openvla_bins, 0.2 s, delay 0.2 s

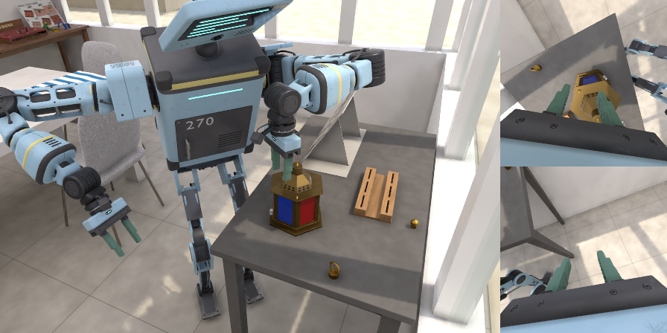R -334 216 981, 53 83 17, -54 48 -69, 50. L 86 11 982, 4 84 54, -44 -47 76, 50. Base. Camera 806, -4 -83 -55

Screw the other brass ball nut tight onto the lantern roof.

128 128 128 128 128 128 115 163 136 135 127 107 115 116 128 128 128
